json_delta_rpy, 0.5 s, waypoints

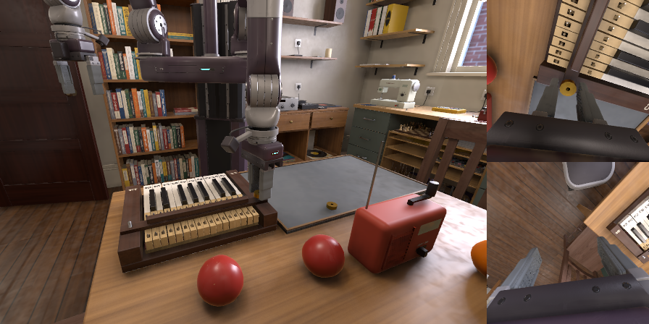R 347 -220 296, 0 0 -100, 0 100 0, 94. L 395 302 85, -1 0 -100, -68 -73 0, 32. Base. Camera 861 391 341, -90 -25 -36, -27 96 1

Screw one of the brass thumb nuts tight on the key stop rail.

{"right": {"position": {"x": -0.1, "y": 0.1, "z": 0.0}}, "left": {"position": {"x": 0.5, "y": -0.3, "z": -1.8}, "rotation": {"roll": -0.2, "pitch": -0.3, "yaw": 6.3}, "grip": 0.29}}
